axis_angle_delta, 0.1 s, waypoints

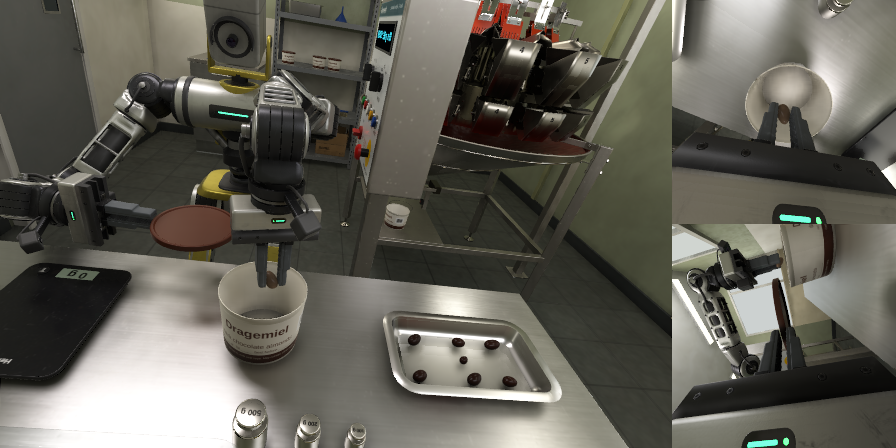R 495 -54 1029, 7 100 0, 0 0 -100, 9. L 610 168 1028, 1 1 -100, 28 -96 -1, 17. Camera 1008 204 1355, -86 10 -50, 2 99 15

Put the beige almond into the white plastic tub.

right position: 0.0 0.0 0.0; rotation: -0.30 0.72 -0.63 0.1; gripper: 0.6
left position: -0.3 -1.2 -8.2; rotation: 0.36 -0.39 0.85 1.8; gripper: 1.5
